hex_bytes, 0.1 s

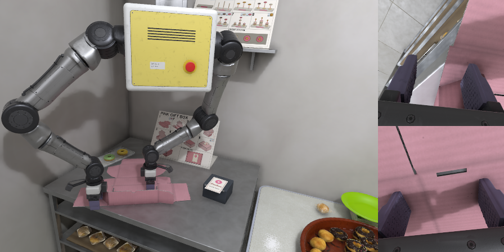R -161 707 1047, 0 100 0, 16 0 -99, 91. L -370 690 870, 0 100 0, -16 0 99, 60. Base. Camera 722, 2 34 94, 100 -5 0

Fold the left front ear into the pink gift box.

80080080080080080008374D8368008008008004F6800800800
